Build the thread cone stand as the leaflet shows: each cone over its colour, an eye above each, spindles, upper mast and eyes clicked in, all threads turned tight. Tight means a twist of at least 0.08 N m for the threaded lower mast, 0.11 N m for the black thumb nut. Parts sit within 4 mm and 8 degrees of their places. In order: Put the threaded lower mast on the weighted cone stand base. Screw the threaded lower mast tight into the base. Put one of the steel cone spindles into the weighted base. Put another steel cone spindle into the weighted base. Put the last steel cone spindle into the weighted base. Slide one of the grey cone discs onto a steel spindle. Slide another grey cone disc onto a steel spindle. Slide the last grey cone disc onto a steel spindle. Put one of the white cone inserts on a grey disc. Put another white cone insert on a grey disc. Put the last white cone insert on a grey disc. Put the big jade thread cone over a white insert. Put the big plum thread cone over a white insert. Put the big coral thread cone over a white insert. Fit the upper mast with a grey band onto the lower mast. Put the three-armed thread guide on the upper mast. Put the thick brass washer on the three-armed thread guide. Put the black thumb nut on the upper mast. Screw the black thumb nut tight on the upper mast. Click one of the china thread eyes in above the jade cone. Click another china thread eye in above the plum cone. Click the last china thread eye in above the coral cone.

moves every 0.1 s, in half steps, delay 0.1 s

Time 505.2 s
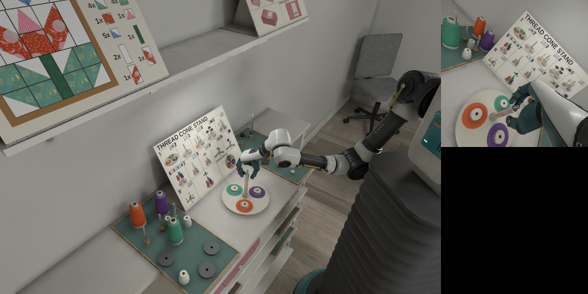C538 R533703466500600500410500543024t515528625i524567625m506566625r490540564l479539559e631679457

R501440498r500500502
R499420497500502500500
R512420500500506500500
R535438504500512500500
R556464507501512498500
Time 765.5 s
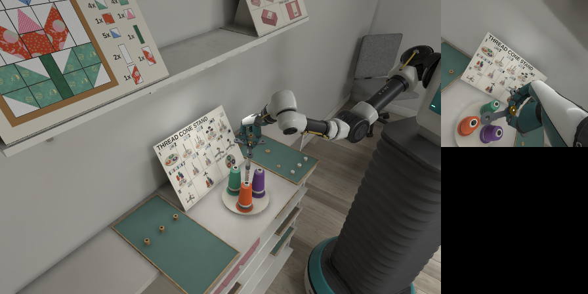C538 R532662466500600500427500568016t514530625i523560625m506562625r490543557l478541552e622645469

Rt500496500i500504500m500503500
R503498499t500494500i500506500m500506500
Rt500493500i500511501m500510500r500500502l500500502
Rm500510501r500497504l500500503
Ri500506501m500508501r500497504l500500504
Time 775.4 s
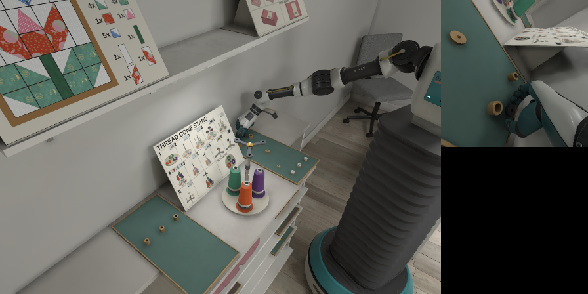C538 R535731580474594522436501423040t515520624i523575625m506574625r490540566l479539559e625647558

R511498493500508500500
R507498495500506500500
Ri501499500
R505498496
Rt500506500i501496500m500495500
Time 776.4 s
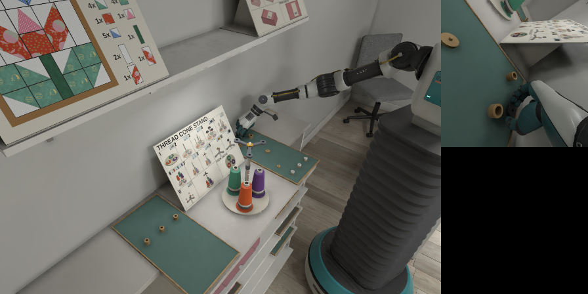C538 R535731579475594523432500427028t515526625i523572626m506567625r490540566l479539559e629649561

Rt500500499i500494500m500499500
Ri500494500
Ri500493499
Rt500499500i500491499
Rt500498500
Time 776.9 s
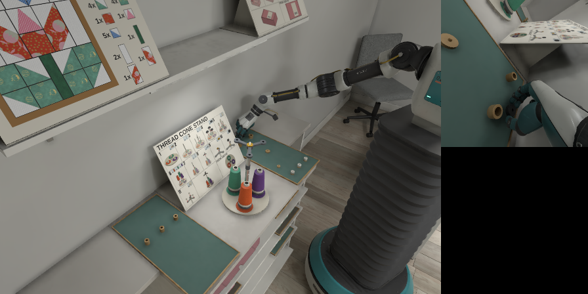C538 R535731579475594523432500427026t515526624i523568626m506566626r490540566l479539559e629649561

Ri500493500
Ri500492499
Ri500492499
Rt500499501i500491499
Rt500504500i500495499m500497499
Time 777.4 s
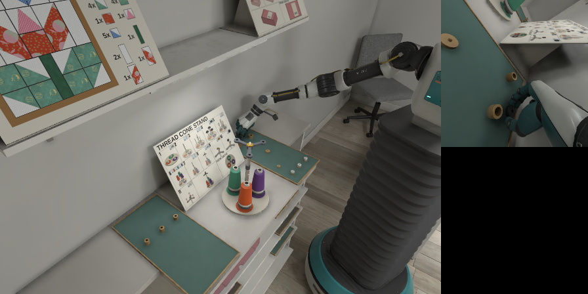C538 R535731579475594523432500427025t515524624i524563626m506565626r490540566l479539559e629649561

Rt501509498i499494497m500495498r500501498l500500498
Rt501513497i499493497m500494498r500500497
Rr500500497l501500497
Ri499491498r500500497
Rr500500497l501501498
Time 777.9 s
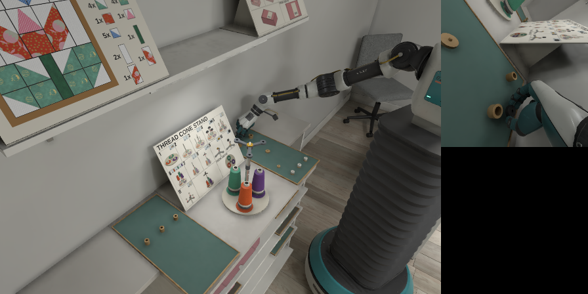C538 R535731579475594523432500427021t515526624i524562626m506563625r490540563l479539557e629649561

Rt502510498r500500497l500501498
hold
Rr500501497l500500498
R511494497
R516480493t502511498r500501498l500501498
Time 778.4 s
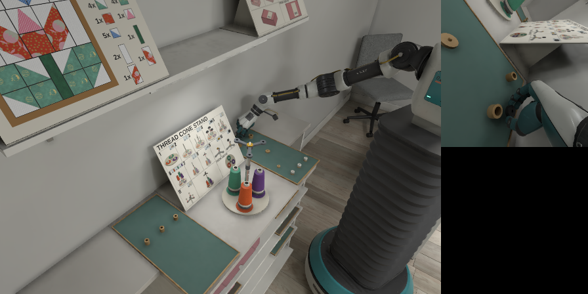C538 R535731579475594523432500427021t515526624i524562626m506563625r490541559l479540554e630649561

R524470482
R535466467t502508498i498494498m500498499r499501498l500501498
R546474452
R550484445t502509498m500497499r500501499
R543500449t502511498i499493498r500501500
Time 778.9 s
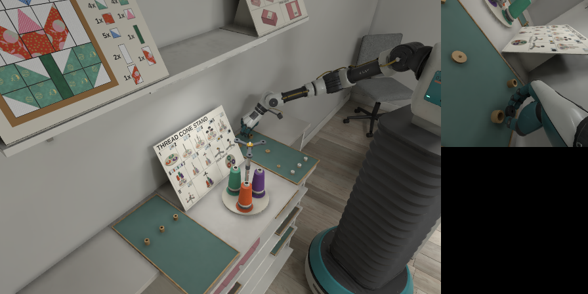C538 R543726572475594524432501427022t515525624i524561626m506562625r490542556l478542551e645649575

R535518458t502512498m500496499
R522530473t501508498i499494498m500498499
R511530485
R504520493t501504499i499497499m500499499
Rt500501500i500500501m500500501
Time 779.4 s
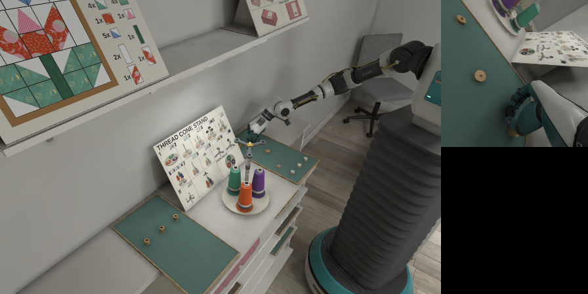C538 R548731565475594524432500427022t515525624i524560625m506562624r490542556l478542551e649653574

Rt501499500i500504501m500503501
Rt501497500i501506500m500505500
Rt501492500i501516500m500511500r500499502l500499501
Rt500492500i500518499r500499504l501497503
Rt500497500i500519500l501498505
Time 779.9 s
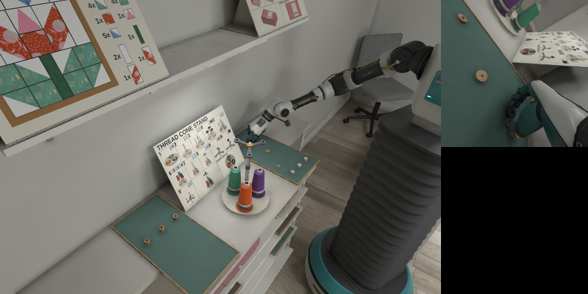C538 R549731565475594524432500427034t515518624i523563624m506570625r490542557l478541552e649653574

Rt500502500i500517500r500499506l500499503
Rt500504500i501512501m500501500l500500502
Ri501509501r500499505l500500502
R500488496r500500502
R500470496i502506501r500500502l501500502
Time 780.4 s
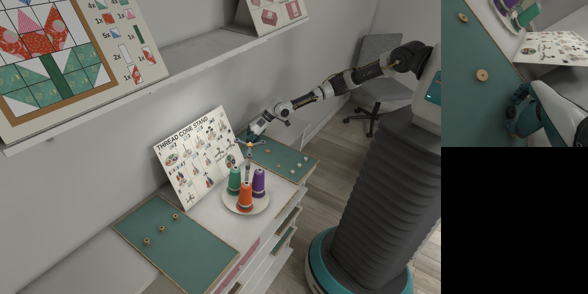C538 R549731565475594523432500427042t515519624i523578624m506574625r490540565l478539557e649653574

R496456495496504495500i501498501
R492456493488512489500i500492501l500500502
R487462490479518484500i499492500
R484470488477522480500
R485478489481518485500
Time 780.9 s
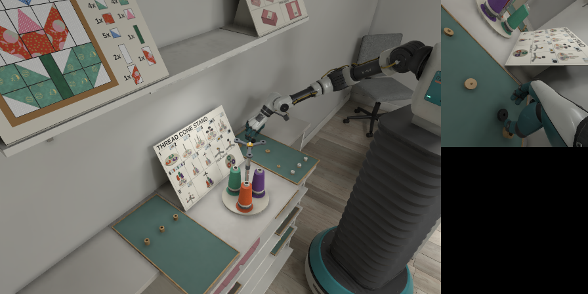C538 R547724564484597516426499433041t515519624i524576625m506574625r490540566l478539559e645648576

R493488492489510491500i500499500
hold
hold
hold
B503503495
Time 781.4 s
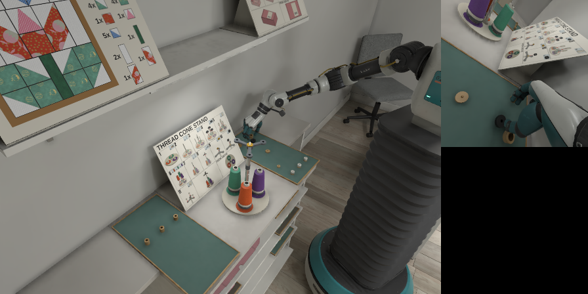C538 R546722563491599510421499438040t515519624i523574625m506574625r490540566l478539559e644647576

B511511481
B522521463
B530529450
B532531448
B527527455
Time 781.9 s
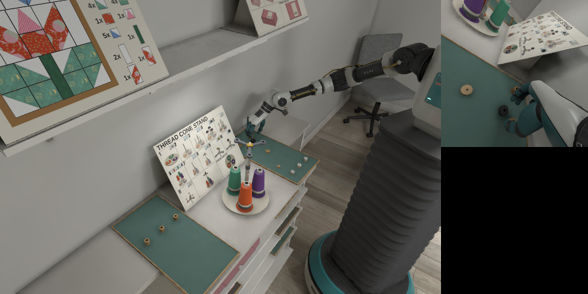C538 R552722568492599511415499447040t515519624i523574625m506574625r490540566l478539559e652648568

R501498503 B517517471
R502500513500500500500
hold
R505498507
hold
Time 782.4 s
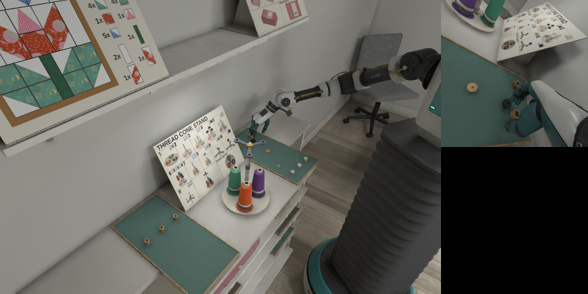C538 R556722571493599512412499453040t515519624i523574625m506574625r490540566l478539559e655647565

hold
hold
hold
hold
hold
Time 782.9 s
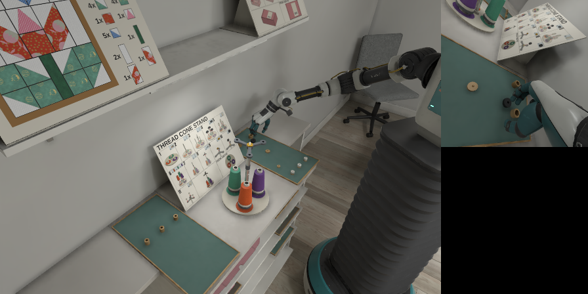C538 R556722569493599512412499453040t515519624i523574625m506574625r490540566l478539559e655647565

hold
hold
R491484492493500496500
R476476489486502492500
R465472485483502490500
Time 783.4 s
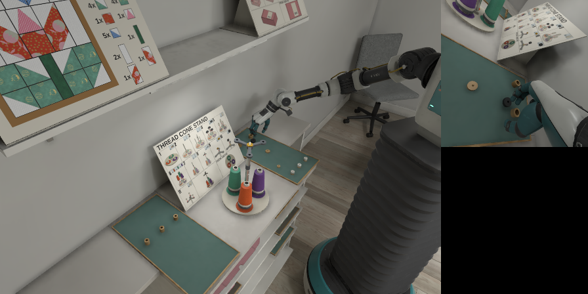C538 R555721569494599509412499453040t515519624i523574625m506574625r490540566l478539559e652647564

R464484482485502489500
R476502486490502494500
R492516491
R502516497500500500500
hold
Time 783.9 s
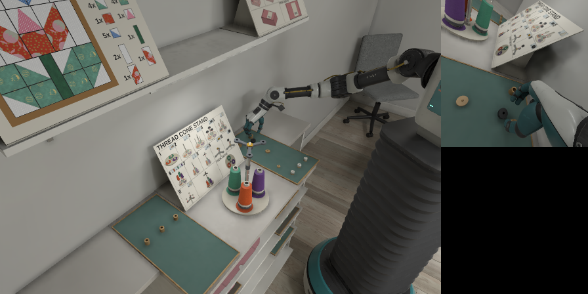C538 R549721566500600499411500455040t515519624i523574625m506574625r490540566l478539559e643649556

hold
hold
hold
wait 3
R502512497
R502528497
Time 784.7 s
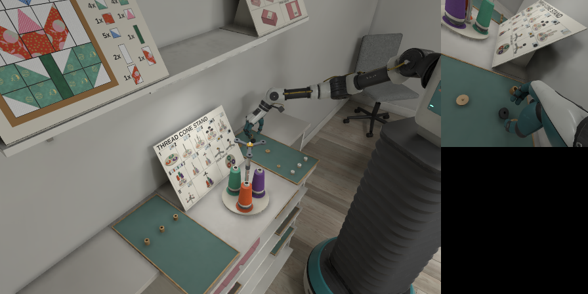C538 R549722567500600500411500454040t515519624i523574625m506574625r490540566l478539559e642650556

R501540494
R500536496
R502530497
R504520498
R504508498
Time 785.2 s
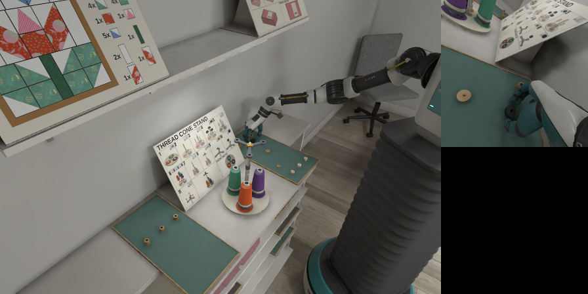C538 R549731566500600500411500454040t515519624i523574625m506574625r490540566l478539559e637652549

hold
R504496498
Rt500505500i500495500m500495500
hold
Rt500505500i500495500m500495500
Rt500505500i500495500m500495500
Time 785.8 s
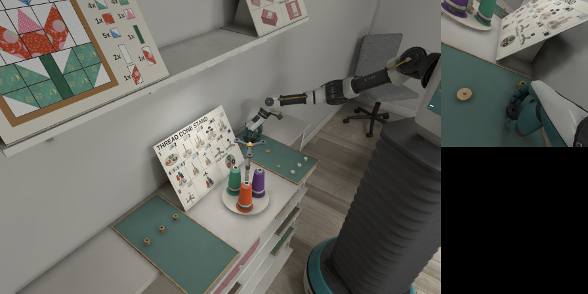C538 R549732566500600500411500454032t515523624i523570625m506570625r490540566l478539559e636652548

Rt500505500i500495500m500495500
Rt500505500i500495500m500495500
Rt500506500i500495500m500495500
Rt500504500i500497500m500495500
Rt500503499i500499500m500499500
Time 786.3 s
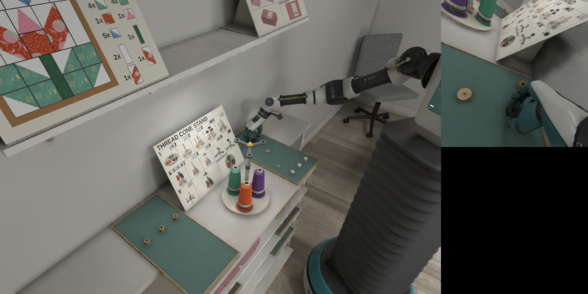C538 R549732566500600500411500454023t515525625i524564626m506563626r490540566l478539559e636652548

Rt500508498i500498499m500499499r500500499
Rt501512497i499495499m500497498r500500497l501500498
Rt501515496i499494498m500495497
Rt501513497r500500497l501501497
Rt501513497i499493498m500494498r500500497
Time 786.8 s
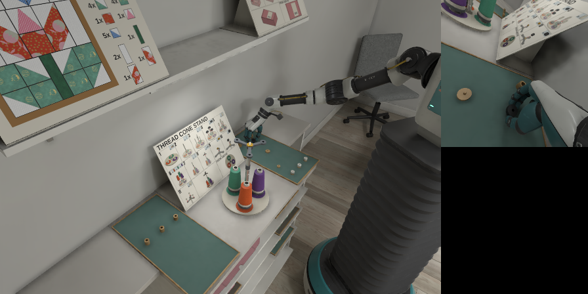C538 R549732566500600500411500454021t515527624i524564626m506563625r490540564l479539557e636652548

Rr500500497l501500498
Rr500500497l500500498
hold
Rr500501497l500500498
R503482495
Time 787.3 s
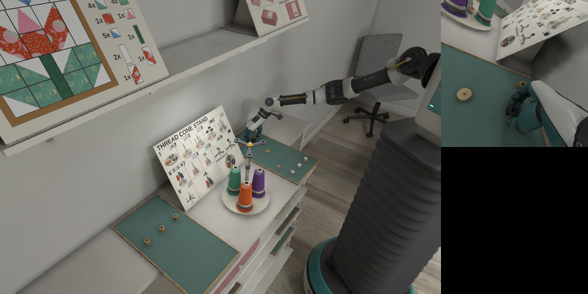C538 R549732566500600500411500454021t515527625i524563626m507563625r490540559l479540554e636652548

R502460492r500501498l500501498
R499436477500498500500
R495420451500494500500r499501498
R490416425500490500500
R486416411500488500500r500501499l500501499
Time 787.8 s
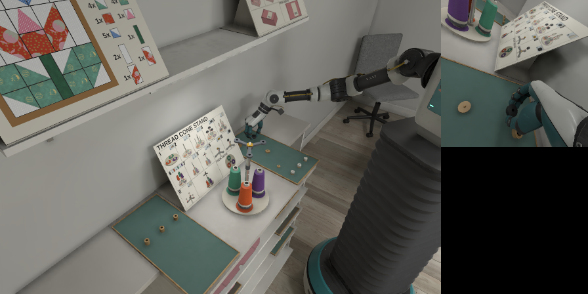C538 R547718558500600500413500451021t515527625i524563626m507563625r490542556l478541552e644651555

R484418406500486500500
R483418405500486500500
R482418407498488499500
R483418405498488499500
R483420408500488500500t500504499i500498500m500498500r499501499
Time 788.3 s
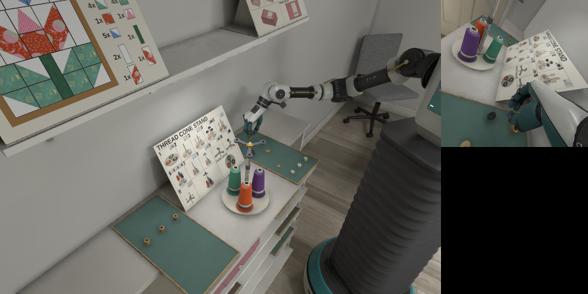C538 R543699535500600500419500442003t516539622i523557624m506557623r490542556l478542551e641652552

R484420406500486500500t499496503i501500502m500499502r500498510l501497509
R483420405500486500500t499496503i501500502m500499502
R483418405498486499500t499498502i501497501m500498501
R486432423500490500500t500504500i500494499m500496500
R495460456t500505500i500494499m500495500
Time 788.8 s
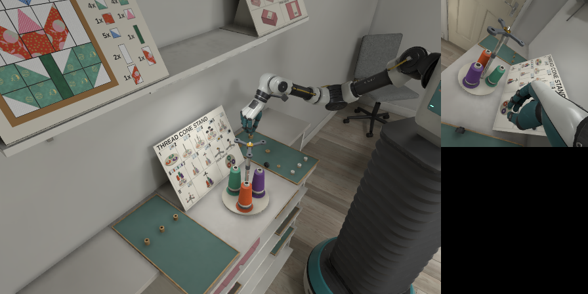C538 R538680514500600500425500433002t515538624i524554626m506554625r490540566l479539560e631655538

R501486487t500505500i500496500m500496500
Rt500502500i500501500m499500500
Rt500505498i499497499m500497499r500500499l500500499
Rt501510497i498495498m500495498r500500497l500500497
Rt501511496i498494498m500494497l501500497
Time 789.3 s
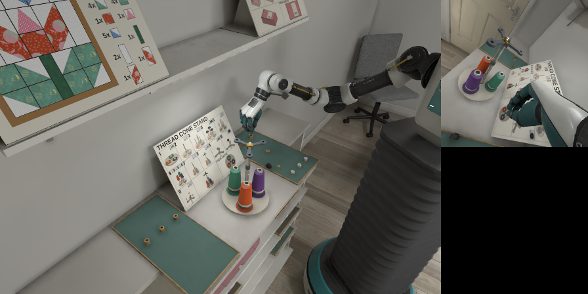C538 R538679512500600500426500433000t515542624i524551625m506551625r490540565l479539559e630655537

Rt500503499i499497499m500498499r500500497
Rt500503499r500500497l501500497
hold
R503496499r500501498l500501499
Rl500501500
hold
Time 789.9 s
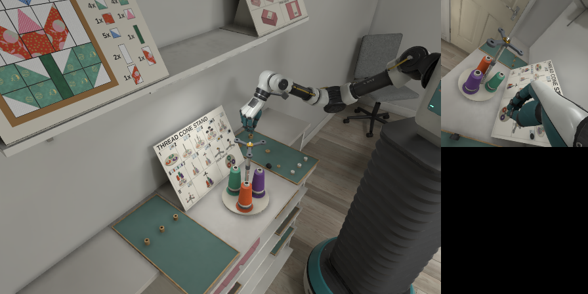C538 R538679512500600500426500433000t515542624i523550625m507550625r490541560l479540555e630655537

Rl500501500
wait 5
R503498499
hold
hold
hold
Ri500498500
Rt500497501i501508502m499497498
Rt500480503i501523504m498489483r499500501
Rt498460502i496542501m498487465r500500502l500500501
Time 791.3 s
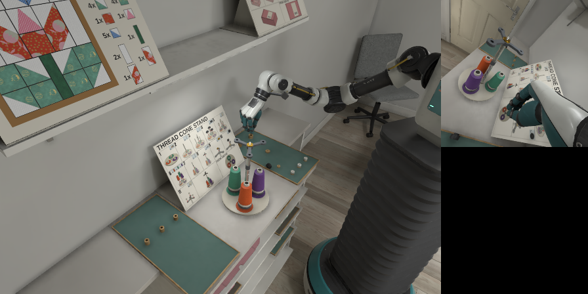C538 R538679512500600500426500433000t515540625i524554627m506549624r490541560l479540555e630655537

Rt500454498i493545497m500496457r500498503l500500502
Ri494528496m501504469r500498504
Rt501482496i495517495r500499503l500500502
Ri497510497m501503496
Rr500501501
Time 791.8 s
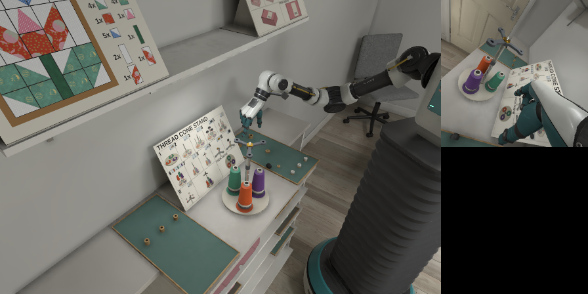C538 R538679512500600500426500433066t515490624i517600626m506543575r490539565l478540557e630655537

Rr500501501l500499501
hold
R505498499498504499500t500506501i500494501l500499501
R513510501493516501500t500511501i500489501
R521522503486528501500t500515501i500486501
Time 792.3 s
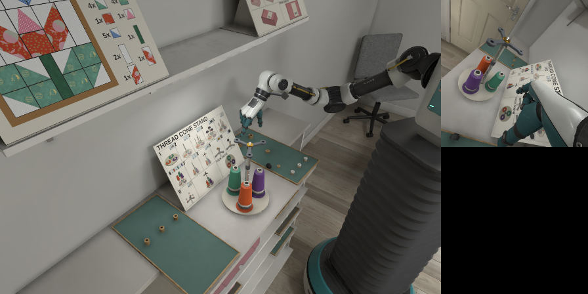C538 R538679512500600499424500435066t515492624i515601625m506544575r490540566l478539559e632655538

R528528504481534501500t500513500i500487500
R529528505481536501500t500512500i500487500
R529528502481536501500t500513500i500487500
R529530502481538501500t500504500i500497500
R527530501481538501500t500507500i500495500m500500498r500500499l501500499
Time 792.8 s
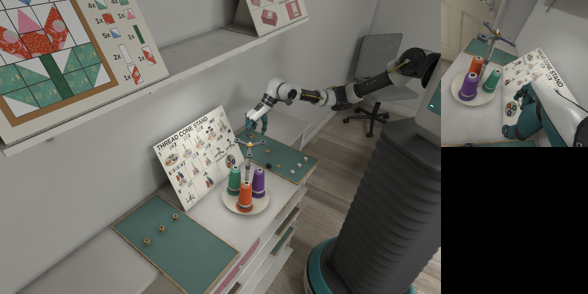C538 R544687513497599485409491460034t515512624i515580625m506544575r490540566l478539559e645659548

R527530501482536499500t500503500i500496500m500500499r499500500l501500501
R527530501482536499500
R527530501479536500500t500499500i499500500m500500501r500500501l500500501
R529532502481538501500t500504500i500496500m500499500r500500499
R529532502481538501500t500499500i499500500m500500501r501500500
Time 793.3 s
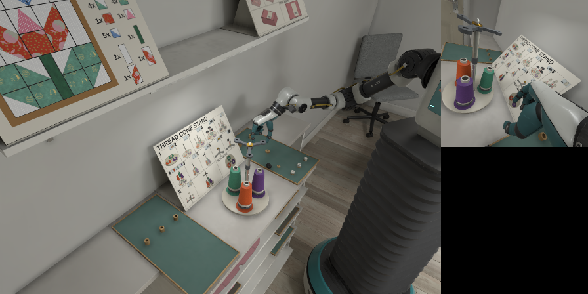C538 R550695513491595471401488492029t515515624i515576625m506544574r490540566l479539560e658662552

R527532501482536499500t500505500i500495500m500500499r500500499l500500499
R527530501482536499500t500501500i500501500m500501500r500500501l501500500
R527532501481538501500
R527532501481538501500m500500501
R528532500479538500500
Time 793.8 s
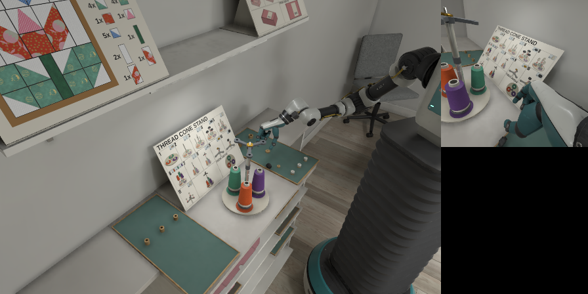C538 R557703514479590461404489526026t515518625i515575625m506544574r490540566l479539560e669667549

R526532499482536499500
R525534500482536499500
R523534499481536501500
R523536499481536501500
R521538500484534500500
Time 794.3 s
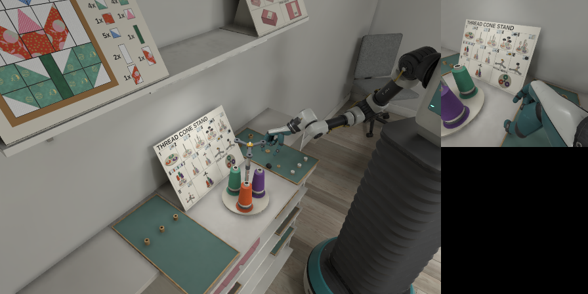C538 R562711514466583455417496555026t515518625i515575625m506543574r490540567l479539560e679673541

R512538500489520499500
R505538499496508500500
R501524498
hold
hold
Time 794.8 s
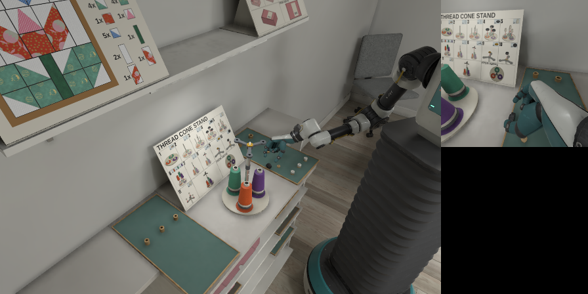C538 R564720514461580454424500565026t515518625i515575625m506543574r490540567l479539560e681675536

hold
hold
hold
R498498496
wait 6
R498514499
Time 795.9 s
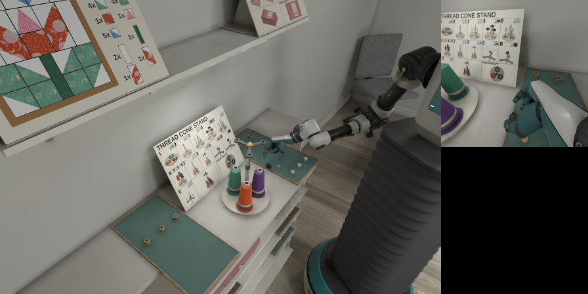C538 R564720514461580454424500565026t515518625i515575625m506543574r490540567l479539560e681676536

R498530499
R499542497
R501544498
R501538498
R501526498
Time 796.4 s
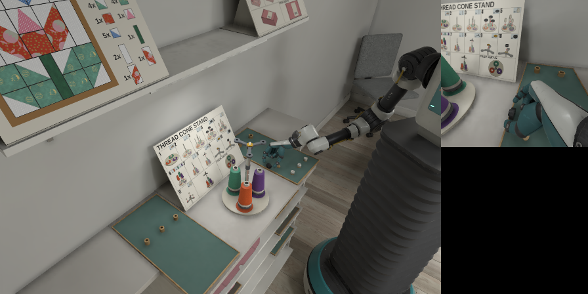C538 R564729514461580454424500565026t515518625i515575625m506543574r490540567l479539560e680677532

R501512498
hold
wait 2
R499498497t500505500i500495500
hold
Rt500505500i500495500
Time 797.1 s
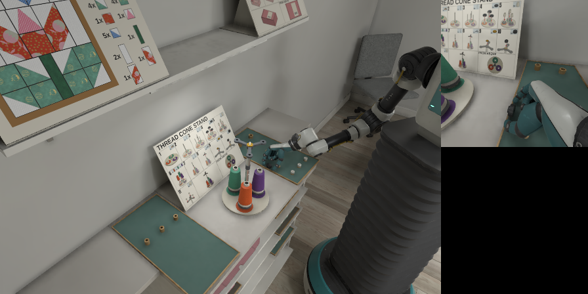C538 R564731514461580454424500565023t515520625i515573625m506543574r490540567l479539560e680678531

Rt500505500i500495500
Ri500495500
Rt500505500i500495500
Rt500505500i500495500
Rt499500500i500499500
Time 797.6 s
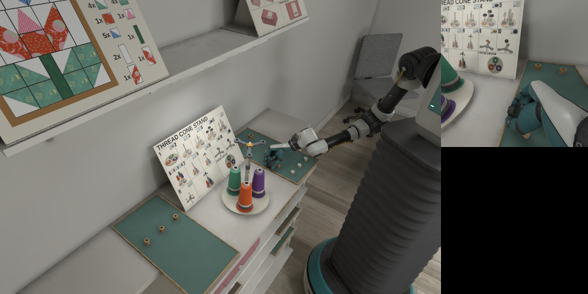C538 R564731514461580454424500565013t516527625i515567626m506543574r490540567l479539560e680678531

Rt500504499i501495499m500500499r500500499l500500499
Rt500509497i501491497m500500497r500500497l500500498
Rt501511497i501490497l500500497
Rt501511497i501489497m500500497r500500497
Rm500500497r500500497l501500497
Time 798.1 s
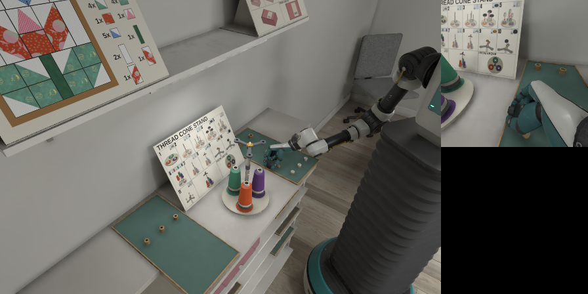C538 R564731514461580454424500565011t515528624i515565625m506544572r490540564l479539557e680678531

Rm500500497r500500497
Rm500500497r500500497l501501498
R501494498m500500497r500500497l500500498
R503476499
R505458503504500498500t501510498m500500497r500501497l500500498
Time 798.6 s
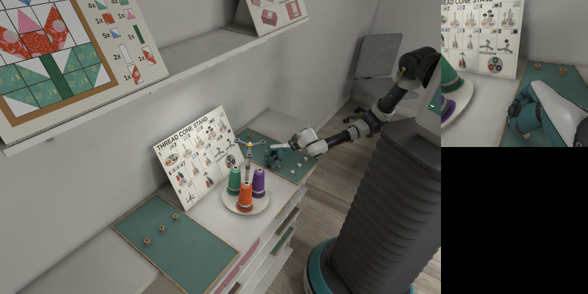C538 R564731514461580454424500565011t515528624i515565625m507544567r490540559l479540554e680677532

R507458504513500489500
R509474505524500479500
R510484503531500474500m500501498r499501499l500501499
R510488503534500473500
R510490503534500473500
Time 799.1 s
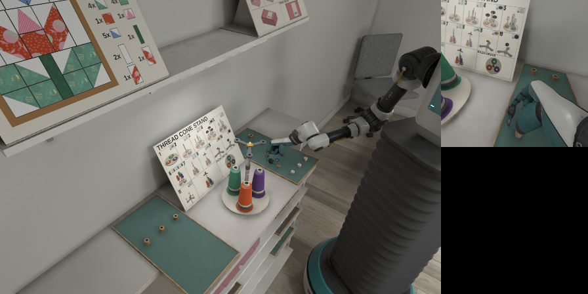C538 R566724516472591468424500565012t515528624i515565625m507544564r490541557l479540552e678678530

R510492503532500472500r500502499l500501499
R509492505532500472500
R511494504532500472500
R511494504532500472500
R511496504532500472500
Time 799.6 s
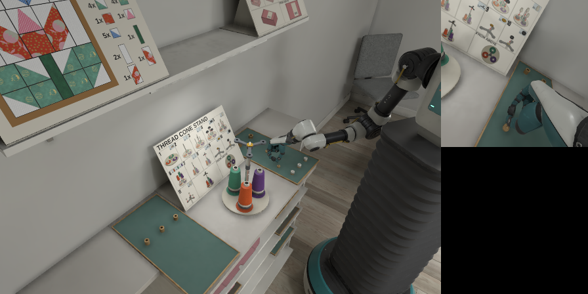C538 R570723519494600494424500565012t515528624i515565625m507545563r490543556l478542551e670680520

R509496505534500473500
R510498506534500473500
R511498504532498472500
R511498504532498472500
R510500506532500472500
